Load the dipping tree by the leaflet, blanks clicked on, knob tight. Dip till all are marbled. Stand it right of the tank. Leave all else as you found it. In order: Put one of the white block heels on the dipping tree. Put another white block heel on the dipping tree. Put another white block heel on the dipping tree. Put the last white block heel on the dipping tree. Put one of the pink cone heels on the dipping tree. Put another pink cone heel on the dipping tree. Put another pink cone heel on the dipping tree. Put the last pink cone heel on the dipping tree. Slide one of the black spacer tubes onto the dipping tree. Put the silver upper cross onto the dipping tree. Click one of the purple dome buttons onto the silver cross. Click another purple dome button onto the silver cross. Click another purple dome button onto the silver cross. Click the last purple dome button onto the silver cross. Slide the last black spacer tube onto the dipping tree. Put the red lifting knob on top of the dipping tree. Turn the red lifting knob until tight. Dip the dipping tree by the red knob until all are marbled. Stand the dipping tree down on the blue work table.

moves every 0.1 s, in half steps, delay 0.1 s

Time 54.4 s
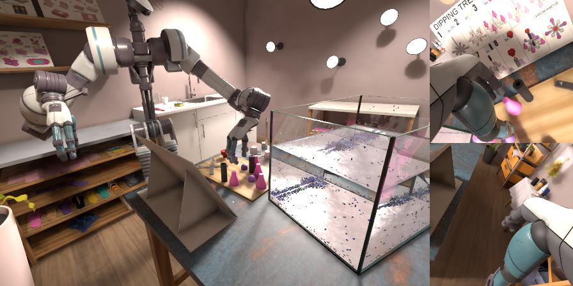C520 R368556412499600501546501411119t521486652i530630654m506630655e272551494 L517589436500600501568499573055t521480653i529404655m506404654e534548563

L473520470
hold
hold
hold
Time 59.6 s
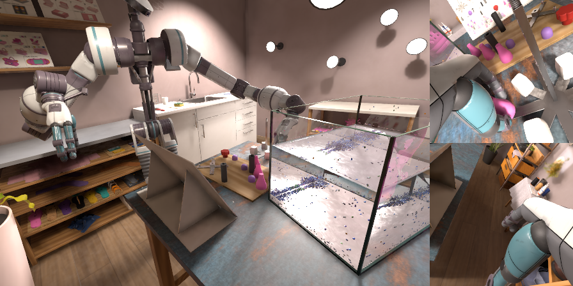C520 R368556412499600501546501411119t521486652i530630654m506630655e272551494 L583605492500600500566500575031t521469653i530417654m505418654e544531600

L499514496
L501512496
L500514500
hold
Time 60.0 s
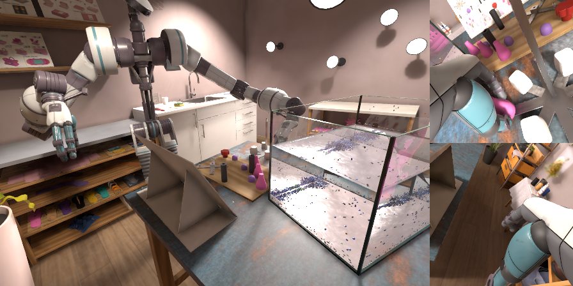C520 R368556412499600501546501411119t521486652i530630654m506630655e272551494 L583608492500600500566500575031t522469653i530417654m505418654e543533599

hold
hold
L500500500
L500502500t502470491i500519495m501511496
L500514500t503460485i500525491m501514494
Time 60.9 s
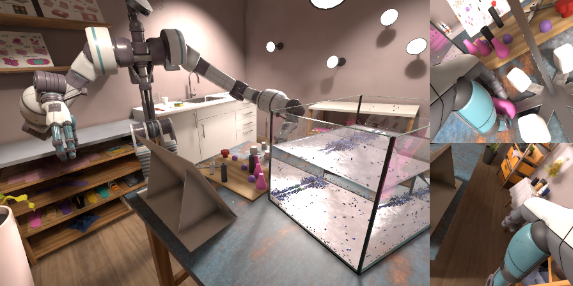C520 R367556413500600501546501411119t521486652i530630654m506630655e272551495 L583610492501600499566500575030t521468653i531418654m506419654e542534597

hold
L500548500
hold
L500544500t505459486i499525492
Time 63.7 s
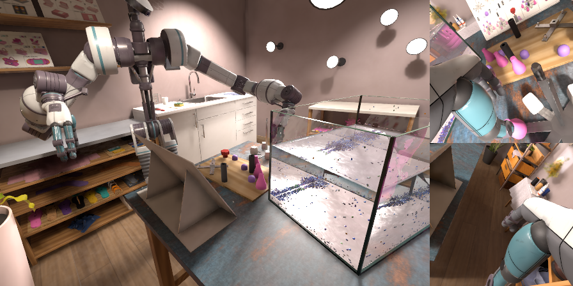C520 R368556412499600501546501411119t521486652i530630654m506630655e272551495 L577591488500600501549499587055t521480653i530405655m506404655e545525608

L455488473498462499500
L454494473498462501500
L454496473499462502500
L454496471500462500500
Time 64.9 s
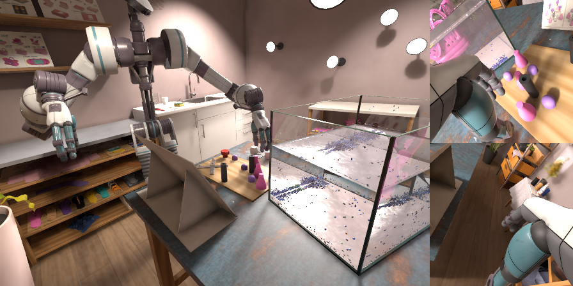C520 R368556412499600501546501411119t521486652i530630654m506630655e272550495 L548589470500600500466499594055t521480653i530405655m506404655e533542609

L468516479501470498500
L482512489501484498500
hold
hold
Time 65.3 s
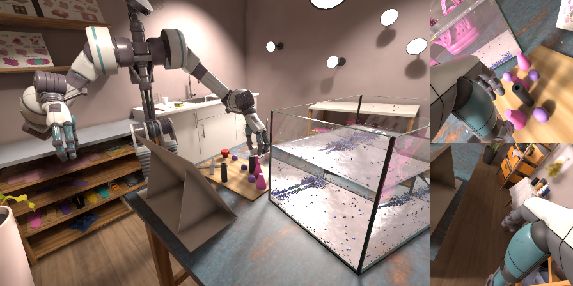C520 R368556412499600501546501411119t521486652i530630654m506630655e272550495 L544591467500600500453500588055t521480653i530405655m506404655e527550605

hold
hold
L500534500
L500568500
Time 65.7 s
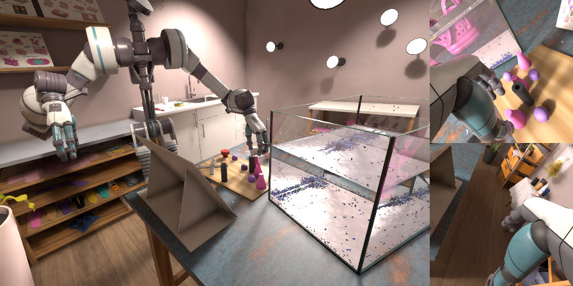C520 R368556412499600501546501411119t521486652i530630654m506630655e272550495 L544594467500600500454500589055t521480653i530405655m506404655e526550605

L500580500499502502500
L502566501t500497500i500502500m500502500
L500548500498500499500t500494500i500505500m500505500
L498528501m500505500
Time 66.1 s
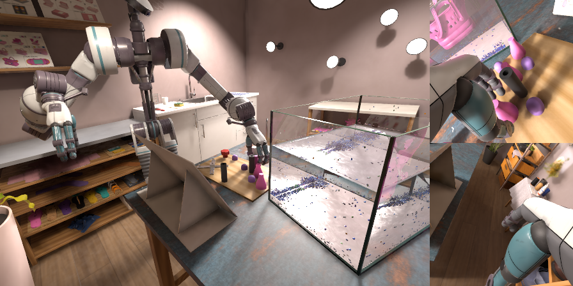C520 R368556412499600501546501411119t521486652i530630654m506630655e272551495 L544608467499600500454500589051t521477653i530407655m506406655e522554605

L500510500t500495500i500505500m500505500
Lt500496500i500505500m500506500
Lt500496500i500505500m500506500
Lt500496500i500505500m500506500
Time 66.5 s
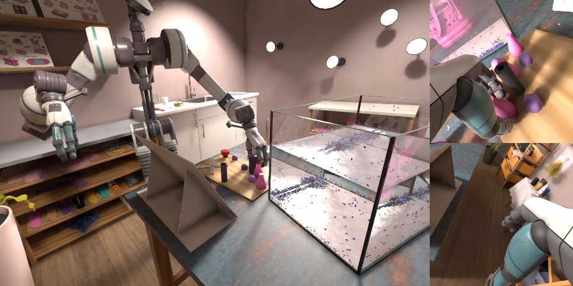C520 R368556412499600501546501411119t521486652i530630654m506630655e272551495 L544610467500600500454500589038t522472653i530413655m506413655e521555605

Lt500496500i500505500m500506500
Lt500501500i499500500m500506500
Lt500494499i500504499m500502499
Lt501484496i500509497m500503498
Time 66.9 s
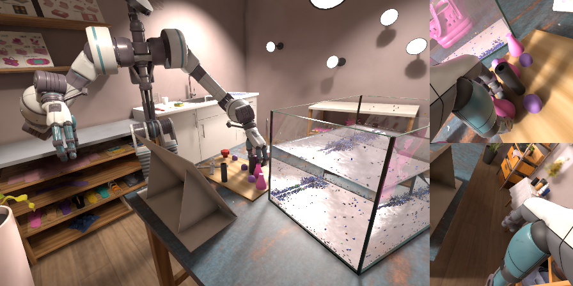C520 R368556412499600501546501411119t521486652i530630654m506630655e272551495 L544609467500600500454500589036t522473654i530415655m505418655e521555605

Lt501479495i500512497m501504498
Lm501505498
Lt502481496i499512497m500507498
L499496502i499513497
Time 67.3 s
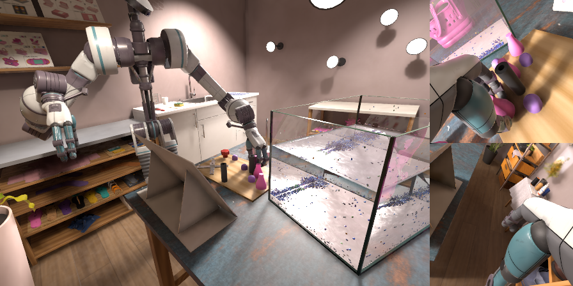C520 R368556412499600501546501411119t521486652i530630654m506630655e272551495 L544609467500600500454500589033t521470653i530416654m506417655e521555605

L502474517t502480496
L505452535t502480495
L510458563500498500500t502478494i500514496m501507497
L513480582t502477494i500515496m501508497
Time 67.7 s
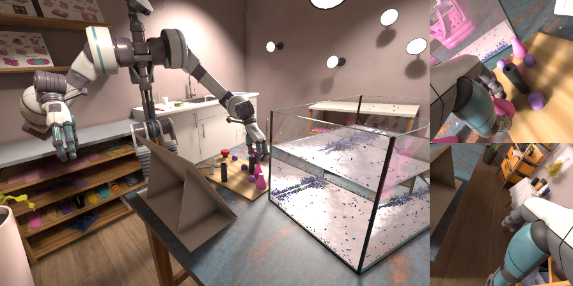C520 R368556412500600501546501411119t521486652i530630654m506630655e272551495 L545602474500600499454501589032t521469653i530416655m505417655e524549613

L512494592t502474493i500517495m501509497
L513498589500498500500i499517495
L510508569
L506518545502498501500
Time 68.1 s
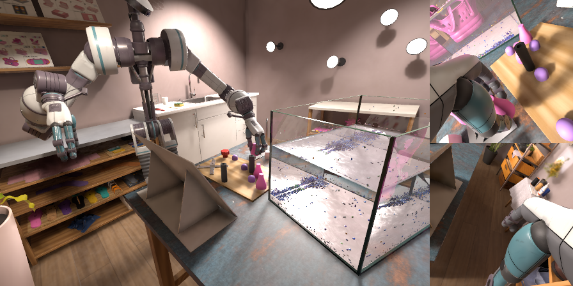C520 R368556413500600501546501411119t521486652i530630654m506630655e272551495 L548602492500600499453501588032t521469653i530417655m506417655e523539630

L503514519
L503506505
hold
hold
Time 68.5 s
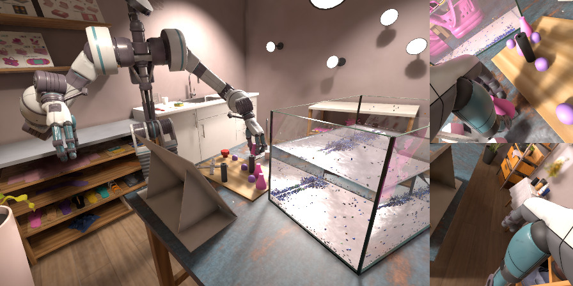C520 R368556412499600501546501411119t521486652i530630654m506630655e272551495 L548604495500600500452500588032t521469653i530417655m506417655e522538632

L498508501
L496516501
L500518500
L505514497
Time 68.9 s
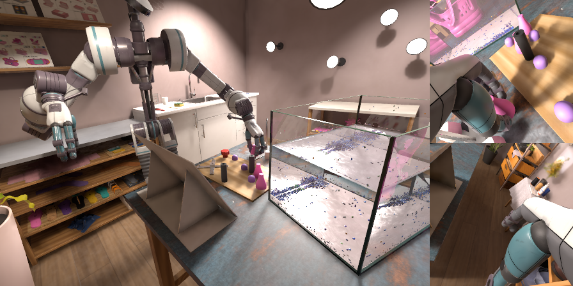C520 R368556412499600501546501411119t521486652i530630654m506630655e272551495 L548606495500600500452500588032t521469653i530417655m506417655e521540632

L504512499
L500514500
hold
hold
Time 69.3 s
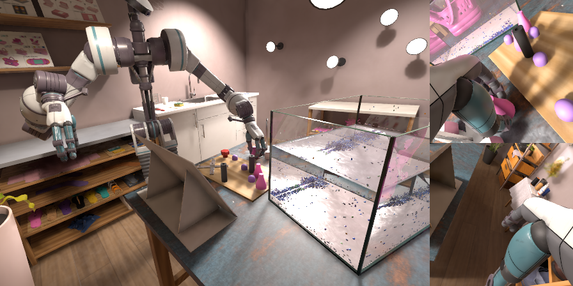C520 R368556412499600501546501411119t521486652i530630654m506630655e272551495 L548609495500600500452500588032t521469653i530416655m506417655e521541631

hold
L498514499t505464487i499524492m501513495
L498528499t505459484i499527490m501515494
L499534502t505457484i499529490m501516494
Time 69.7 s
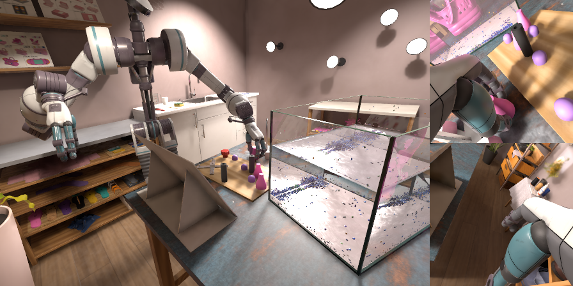C520 R368556412500600501546501411119t521486652i530630654m506630655e272550495 L548610494500600500452501588031t521469653i530417654m506418654e520541631

L499544502
L499544502
hold
hold
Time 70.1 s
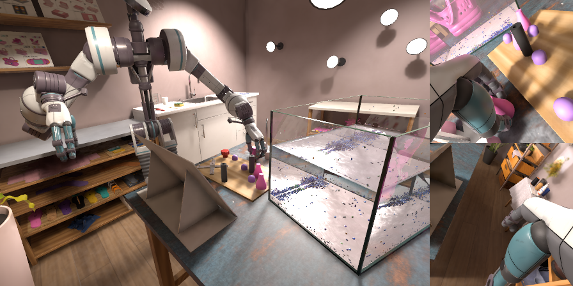C520 R367556413500600501546501411119t521486652i530630654m506630655e272550495 L548610494501600499452501588031t521469653i529417654m505418654e520542630

hold
L499512504t505459485i500527491m501515495
L499488502t504463487i500524492m501513495
L500484500t504467489i500523493m501513496
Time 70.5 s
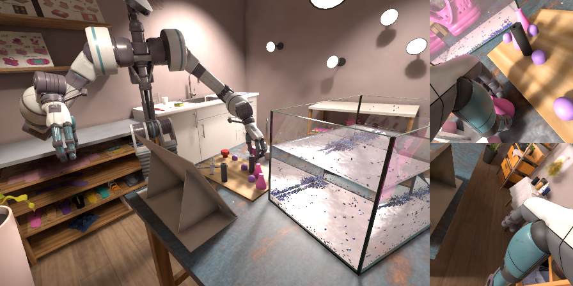C520 R368557412499600501546501411119t521486652i530630654m506630655e272551495 L548610495500600500452500588031t521468653i529417655m505417655e521541631

Lt504468490i500522494m501512496
Lt503469491i500520494
Lt503470491m501511496
Lt503471491i499519494
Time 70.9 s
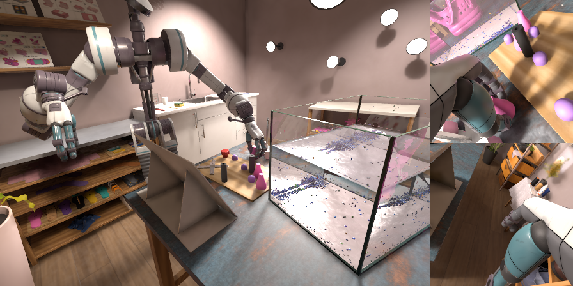C520 R368556412500600501546501411119t521486652i530630654m506630655e272551494 L548609495500600500452500588031t521469653i530417655m506418655e521541631

Li499518494
hold
Lt503472491m500510496
L498498501t502480495i500513497m500507498
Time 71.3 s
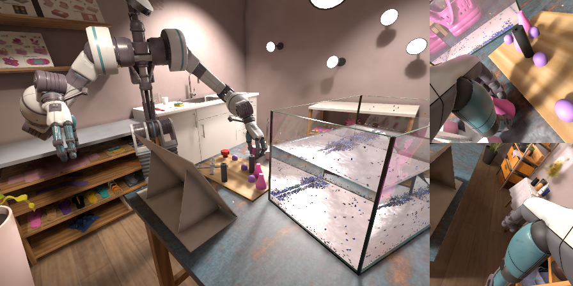C520 R368556412499600501546501411119t521486652i530630654m506630655e272550494 L548609495500600500452500588031t521469653i530417655m506418655e521541631

L498504501t501494499i500504499m500502499
L500508500t500501500i500499500m501500500
L500508500m500499500
Lt500502500i500498500m500498500
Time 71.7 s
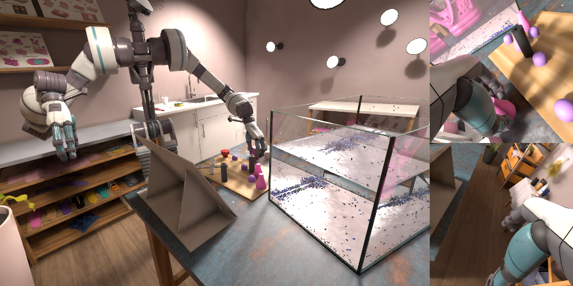C520 R368556412500600501546501411119t521486652i530630654m506630655e272550495 L548609494500600500452500588033t521470653i530417655m506417655e520541631

L499506502i500498500m500498500
Lt500504500i500496500m500496500
Lt500506500i500492500m500492500
L499494502t500508500i500490500m500490500
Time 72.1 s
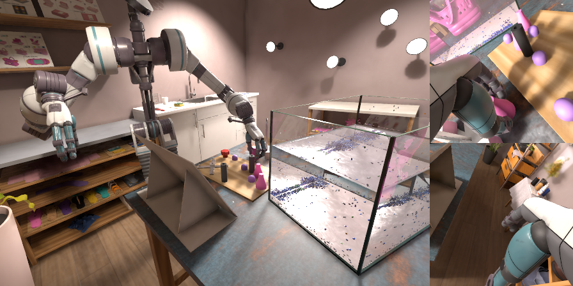C520 R368556412499600501546501411119t521486652i530630654m506630655e272551495 L548610495500600500452500588041t521474653i530412655m506413655e520541631

L500460500t500505500i500494500m500493500
L499426496t500499500i500501500m500500499
L499410481500494500500t500501500i499500500m500499500
L496418462502488501500t500502500i500498500m500498500
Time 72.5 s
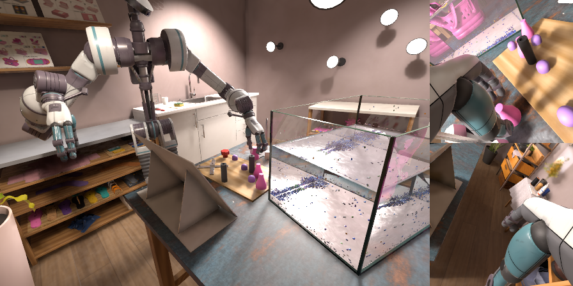C520 R368556412499600501546501411119t521486652i530630654m506630655e272550495 L548597493500600499451501587049t521477653i530408655m506407654e524537631

L493438434502482501500m500497500
L491460411502476501500i500498500
L489476397500472500500
L488480391500472500500
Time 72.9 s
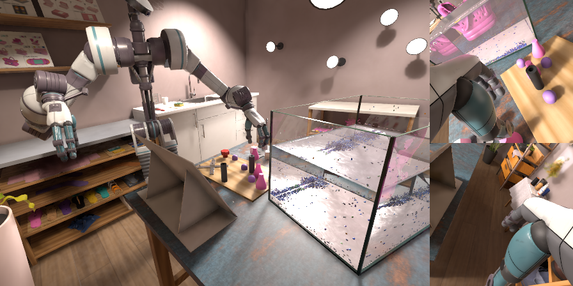C520 R368556412499600501546501411119t521486652i530630654m506630655e272550494 L546587476500600500437500578055t521480653i530405655m506404655e525549611

L487486389500472500500
L489492387501472498500
L488498387501472498500
L488502387500472500500
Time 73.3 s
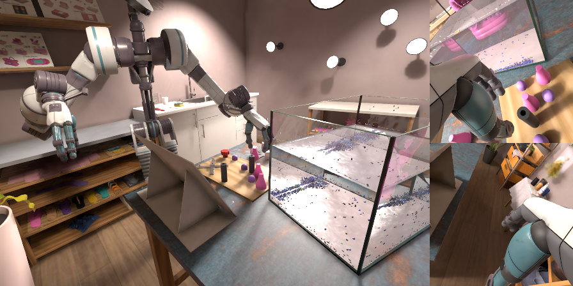C520 R368556412499600501546501411119t521486652i530630654m506630655e272550494 L544585453499600500422499563055t521480653i530405655m506404655e519561580

L487508389500470500500
L486514391501470498500
L488528399501472498500e461510384
L491540412499476498500e464504405
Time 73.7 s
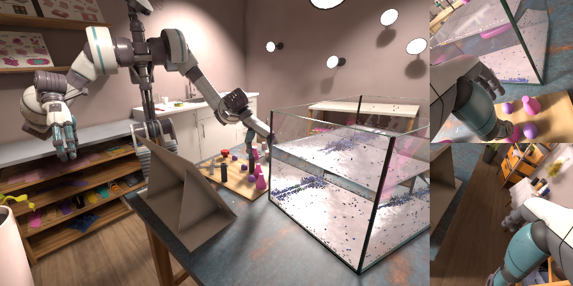C520 R368556412499600501546501411119t521486652i530630654m506630655e272550494 L541587429499600501410499544055t521480653i530405655m506404655e511565552

L494534446499486498500
L497514481
hold
hold
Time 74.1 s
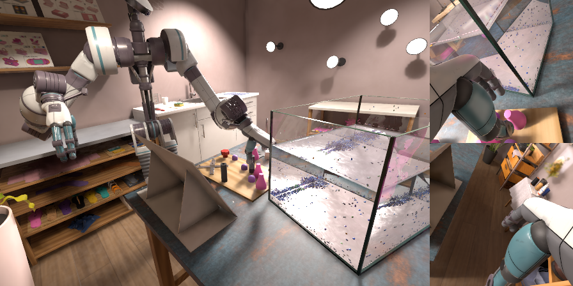C520 R368556412499600501546501411119t521486652i530630654m506630655e272551494 L540591422500600500408500539055t521480653i530405655m506404655e508565545

L501504502500500500500
hold
L501518498
L500550500
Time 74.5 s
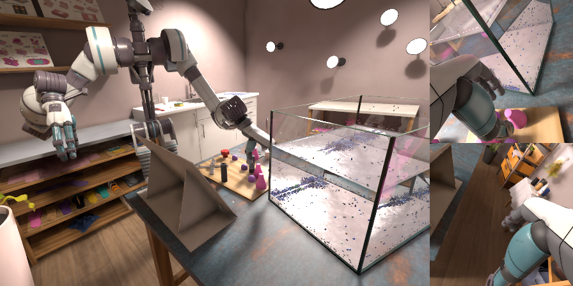C520 R368556412499600501546501411119t521486652i530630654m506630655e272551495 L541593422500600500408500539055t521480653i530405655m506404655e507566545

L499574502500498500500
L500574500
L501558498t500496500i500504500m500503500
L502540501t500494500i500506500m500505500
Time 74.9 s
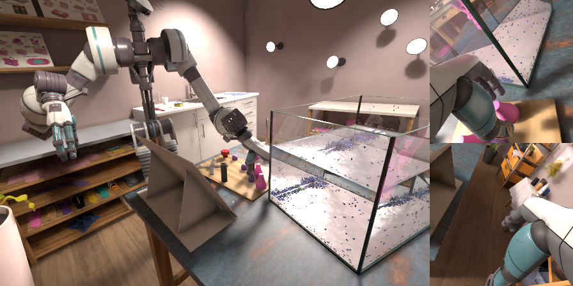C520 R368556412499600501546501411119t521486652i530630654m506630655e272551495 L541607422500600501408499538054t521479653i530405655m506405655e504568547

L499522502m500505500
L500506500t500495500i500506500m500505500
Lt500496500i500506500m500505500
Lt500496500i500506500m500505500
